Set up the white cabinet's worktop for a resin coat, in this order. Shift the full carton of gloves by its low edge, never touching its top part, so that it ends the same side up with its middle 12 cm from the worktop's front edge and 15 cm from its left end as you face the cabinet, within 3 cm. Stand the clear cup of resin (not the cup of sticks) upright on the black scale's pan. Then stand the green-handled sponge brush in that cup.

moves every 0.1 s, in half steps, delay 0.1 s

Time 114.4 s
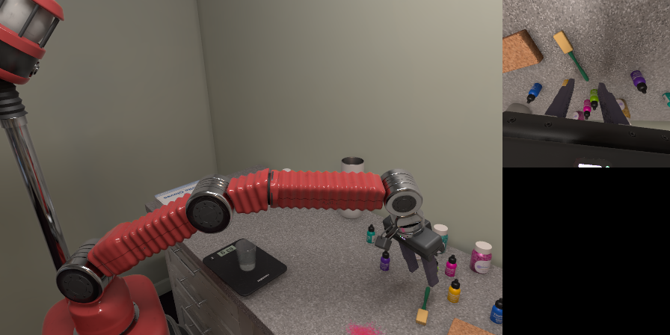C523 R597654423535592515461501592048

hold
R503500500
hold
hold
R504504501500500500496
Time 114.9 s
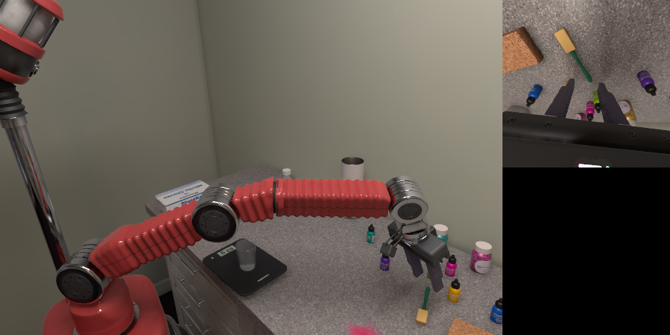C523 R599656422536592515461500592048

R507514504
R513528507500502500500
R514530509
R511530506
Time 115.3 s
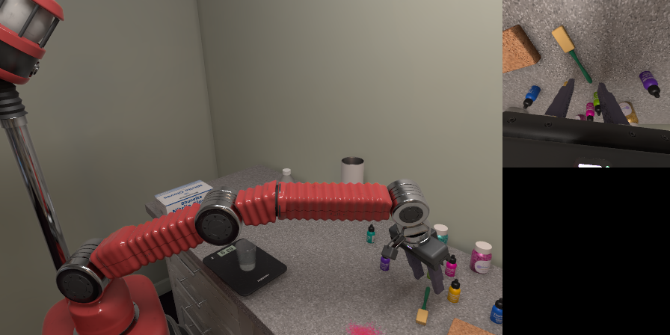C523 R601659423536592515461500592045

R504520501500500500492
R500518500
R500512500
R500504500
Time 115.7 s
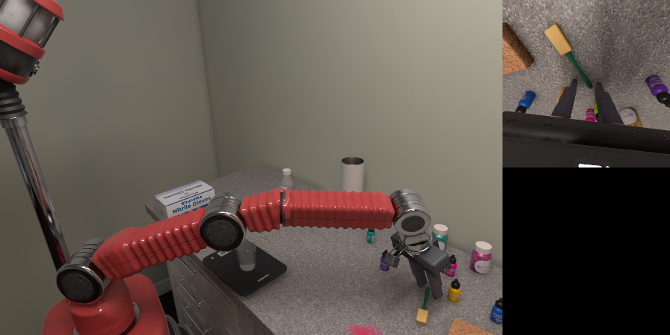C523 R603665424536592515461500592036

R500502500
hold
hold
R500502500500500500497
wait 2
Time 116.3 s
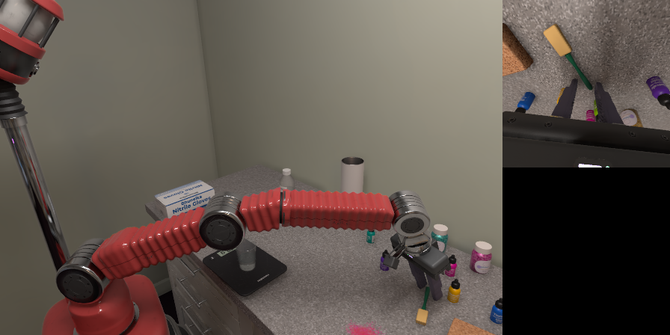C523 R603666424536592514462500592036

hold
R500502503500500500497
hold
R500502500501500499497
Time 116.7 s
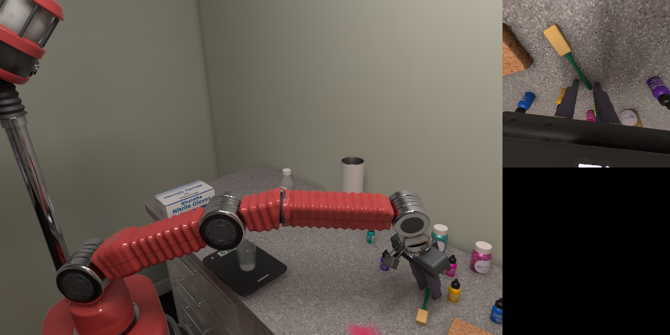C523 R603666424536592514462501592030

hold
R500502500500500500497
hold
R500502503501500501497
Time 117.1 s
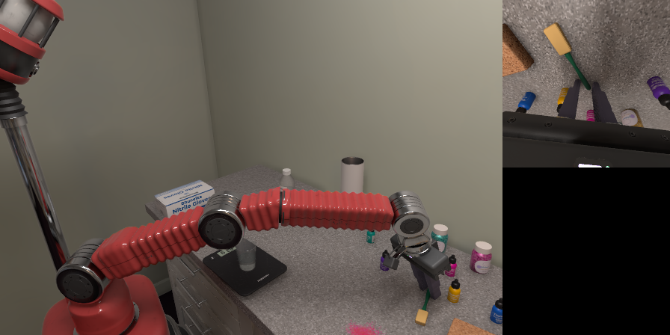C523 R603666424536592515462501592024

hold
R500502503500500500497
hold
R500502503500500500497
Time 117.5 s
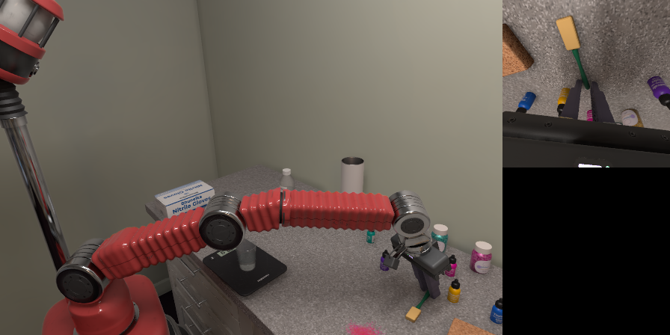C523 R603666424536592514462501592018

hold
R500502500500500500497
hold
R500502500500500500497
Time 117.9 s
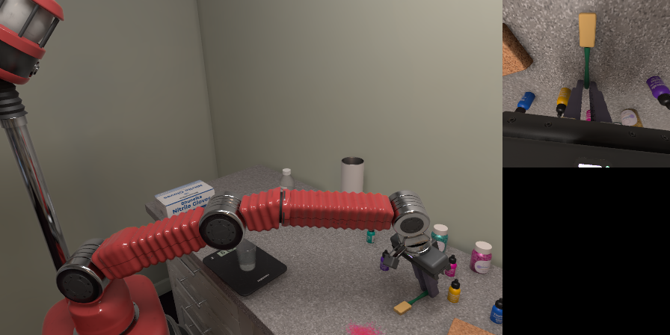C523 R603666424536592514462501592014

hold
R500502500500500500497
hold
hold
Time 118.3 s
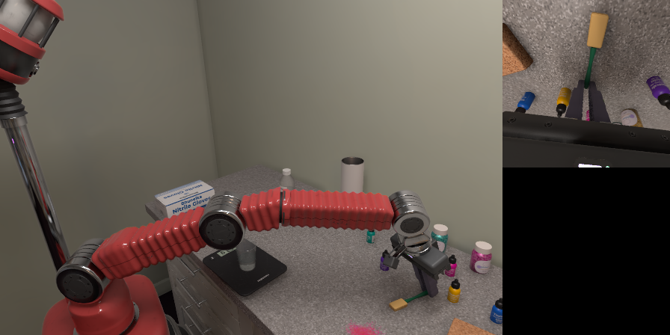C523 R603666424536592514462501592010

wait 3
R500502500500500500496
R500500500500500500504
R500496500
R500488500
R497474500
R496462501
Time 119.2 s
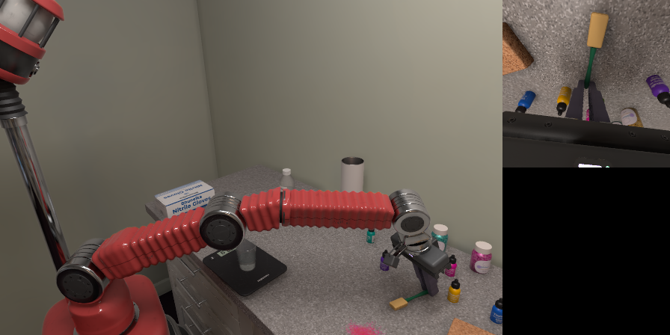C523 R603665424536592514462501592010

R493456501
R490458501
R491468503
R494480503
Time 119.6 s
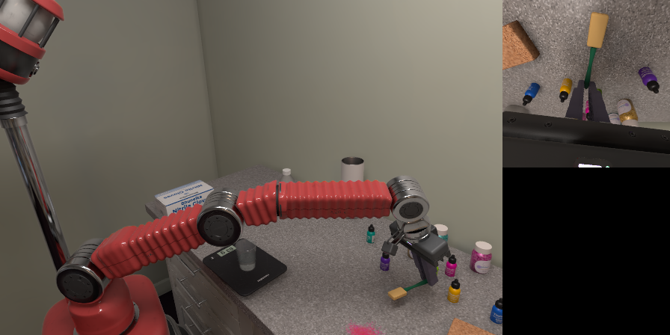C523 R601656424536592514462501592010

R497488500
R499494499
hold
hold
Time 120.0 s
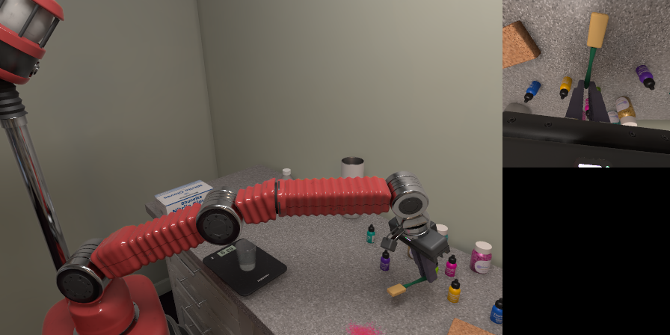C523 R601655425536592514462501592010

R491492503503498497500
R480486508506494494500
R466476514509492492500
R457474516511492492500
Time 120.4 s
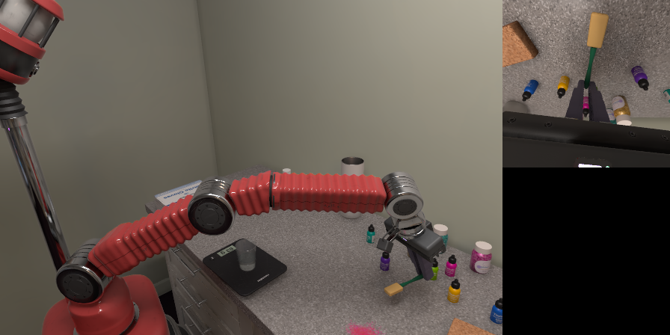C523 R598653426538591518459499591010

R447468518513492490500
R439464523516488487500
R432458527519486485500
R422454529520484483500
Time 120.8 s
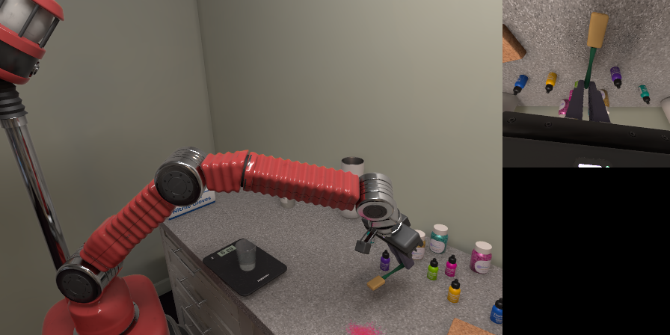C523 R586646431545584531452494587010

R410446534521482482500
R402440537524480479500
R399440537524478479500
R399442540524478479500
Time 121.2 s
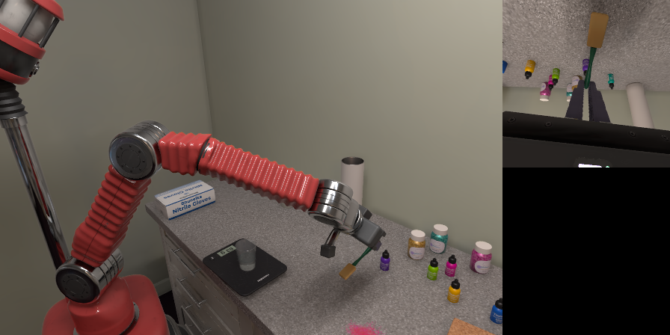C523 R566635438552570550439489579010

R399444540527478479500
R396446540527476479500
R393448540526476478500
R391452540526476478500
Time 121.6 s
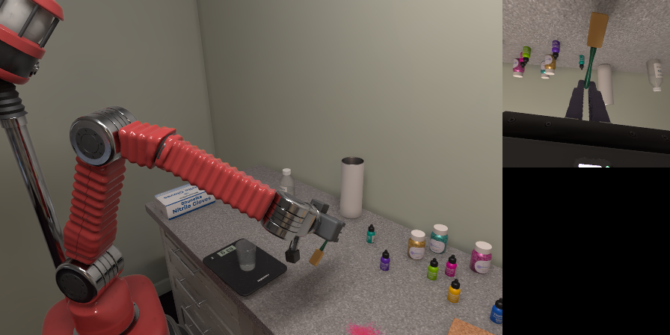C523 R544624446552550569426486566010

R389456538529476478500
R388462540529476478500
R385468539527476476500
R385474539529474475500
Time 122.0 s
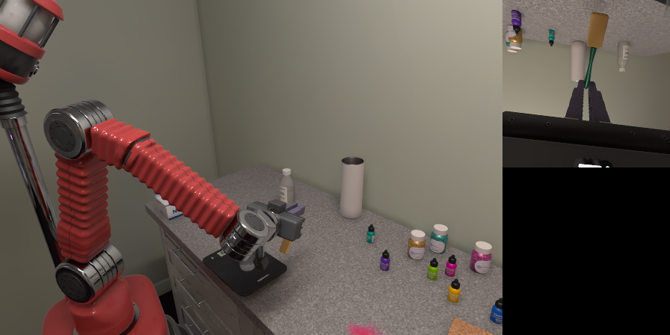C523 R520615455547526584415489551010

R385480537529474475500
R393484534526476478500
R408488528521480482500
R430492523517484486500
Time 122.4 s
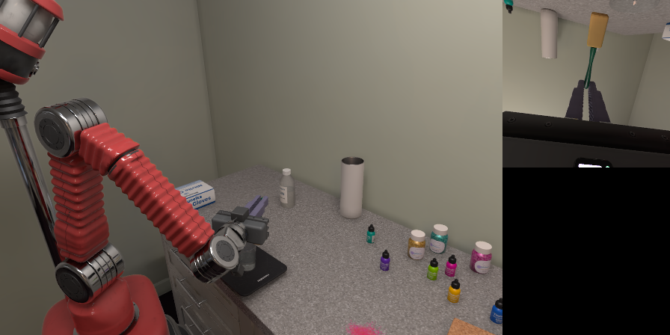C523 R497612462536501593407497536010

R453496515511488492500
R474498508507492496500
hold
hold
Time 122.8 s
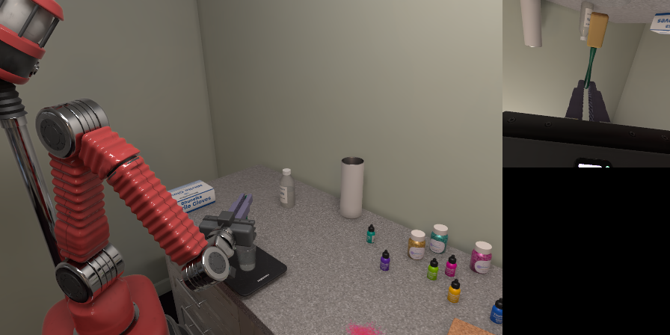C523 R488611465529492595404500529010

hold
R499504501499498501500
R499514501
R497528503
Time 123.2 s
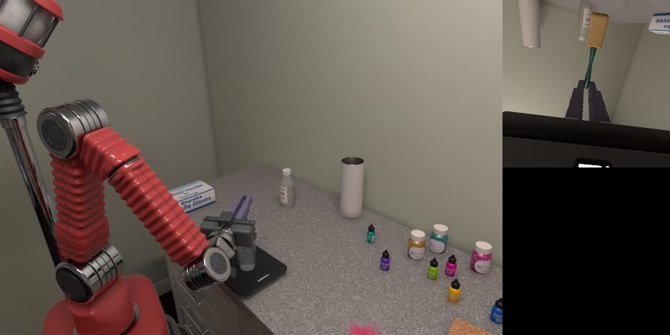C523 R488612465528493596404500528010

R497540503
R497548503
R497550503497498500500
R497546503
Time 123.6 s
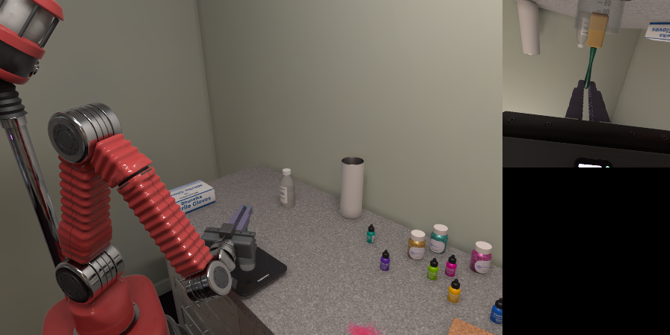C523 R487621466528493596404500528010

R499538501
R499534499
R497530497
R499520499
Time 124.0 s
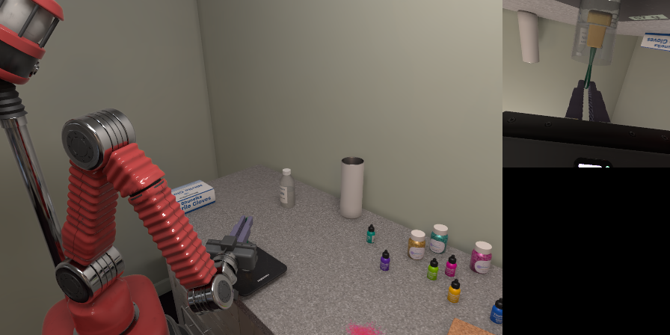C523 R487630466527493596404500527010

R499512499
hold
R501500499
hold
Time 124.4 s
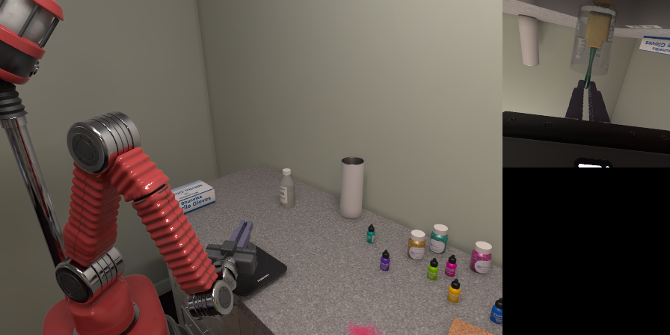C523 R487633465527494596404500527010

R500498500
hold
hold
hold
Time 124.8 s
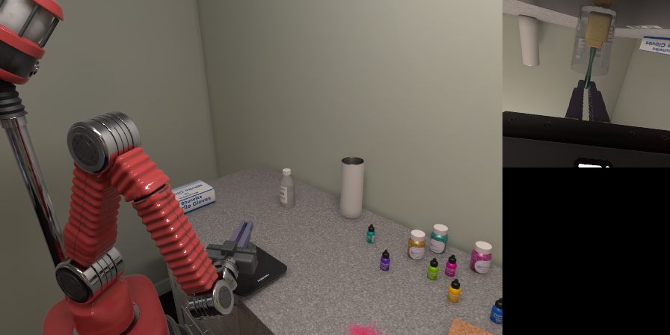C523 R487633465527494596404500527010

R500498500500500500524
hold
hold
hold
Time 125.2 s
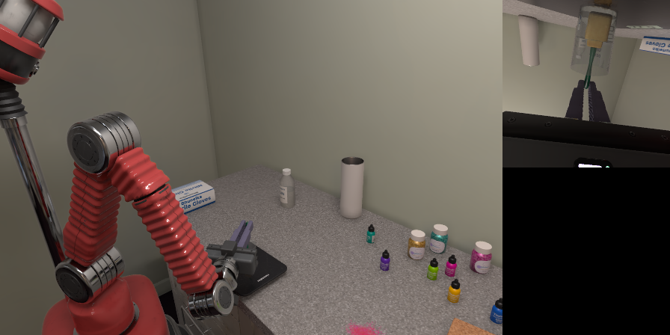C523 R487633465527494596404500527011

hold
hold
hold
hold
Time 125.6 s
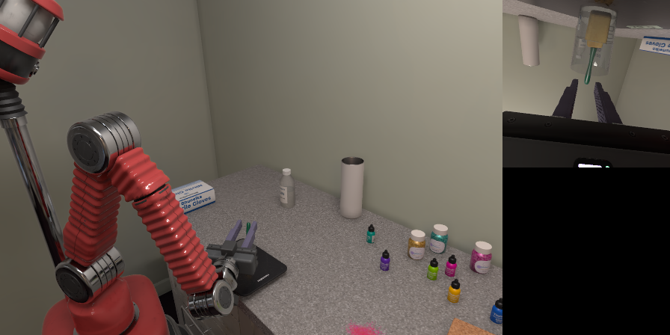C523 R487633465527494596404500527034

R499498499
R496498487
R493496476
R489494463
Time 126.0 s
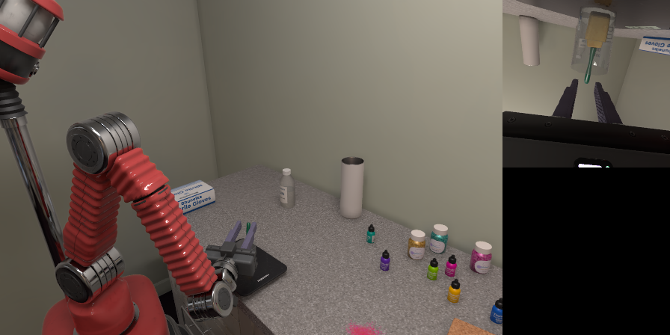C523 R486633464527494596404500528034

R485488453500500500540
R482476445500500500540
R482466439500500500540
R482460439500500500540
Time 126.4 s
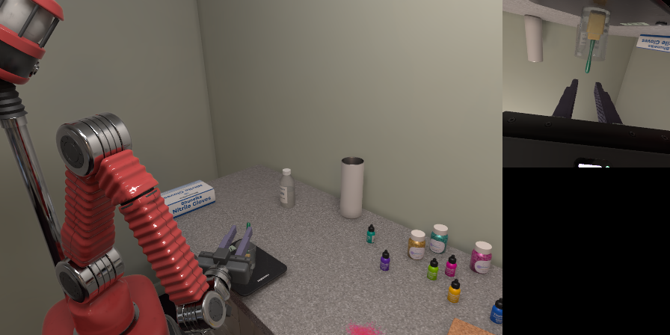C523 R483630453528494596404500528034

R482460445501500499540
R488468459501500499540
R492480474500500500540
R496490490501500501540
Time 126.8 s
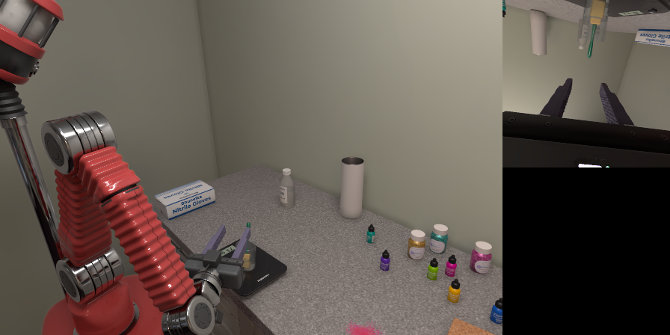C523 R480623442528494596404500528062

R499496499500498500540
R500498500500498500540
R500498500501500499540
R500498500501500499540
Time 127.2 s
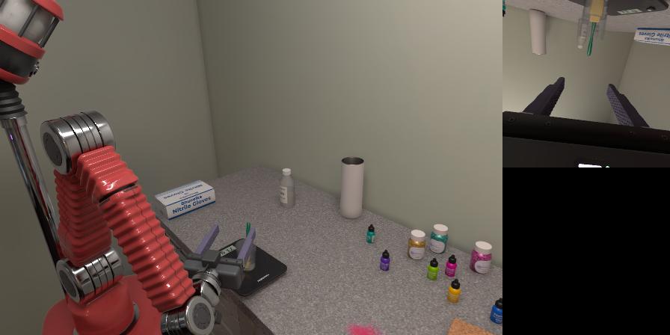C523 R480622441527494596404500527093

R500498500500500500500
hold
hold
hold
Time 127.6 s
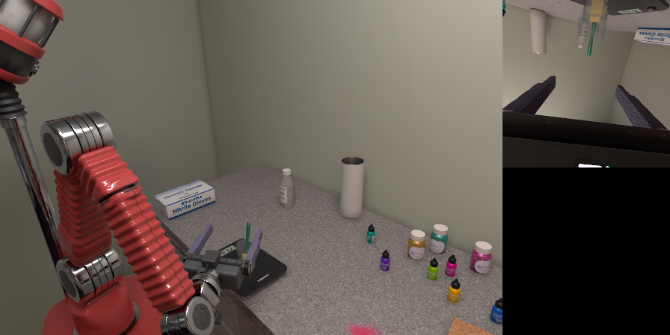C523 R480622441528493596404500528128

hold
hold
hold
hold
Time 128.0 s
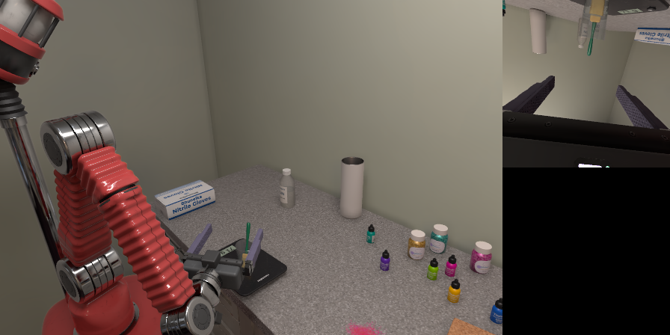C523 R480622441528493596404500528128

hold
hold
hold
hold
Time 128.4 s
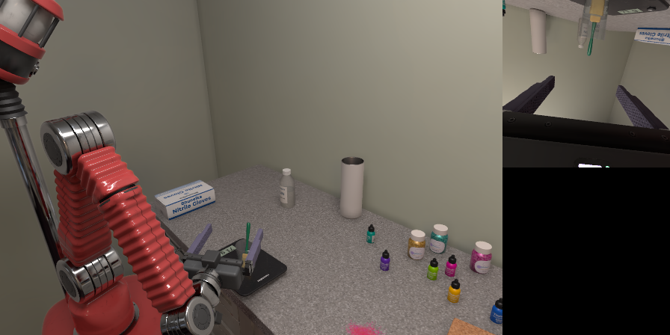C523 R480622441528493596404500528128

hold
hold
hold
hold
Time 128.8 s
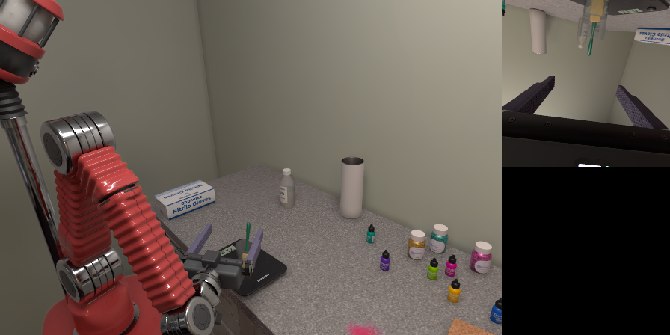C523 R480622441528493596404500528128

done
